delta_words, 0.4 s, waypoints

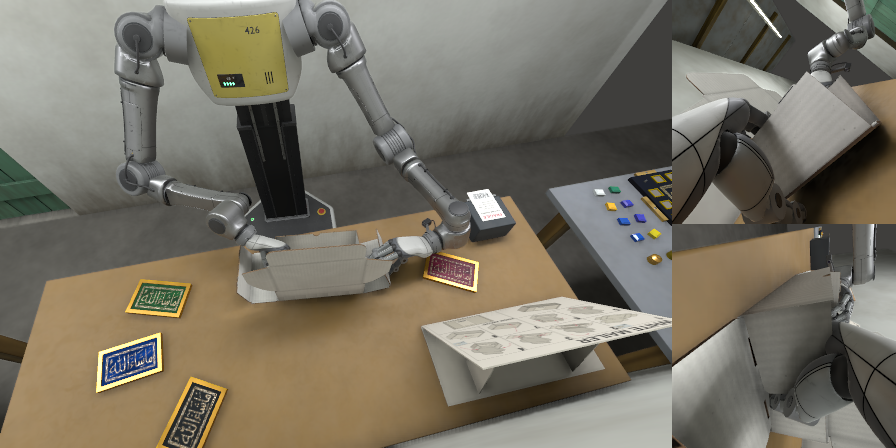R -155 855 377, 21 67 -71, 97 -6 23, 0, tips 17 43 134, 24 58 136, 6 56 135, -11 55 131. L 126 832 401, -61 70 -38, 72 68 11, 69, tips 12 -9 134, 25 -93 135, 7 -94 135, -11 -94 131. Base. Camera 877, 0 83 55, 100 0 0

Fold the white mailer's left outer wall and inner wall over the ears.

R left 2 down 12 near 1 tipnear 2t501512496i499490496m500497499r500500500 L left 25 up 30 near 2 tipnear 1 cw 1 open 6t500503500i500498501m500498500r500497500 B500500500
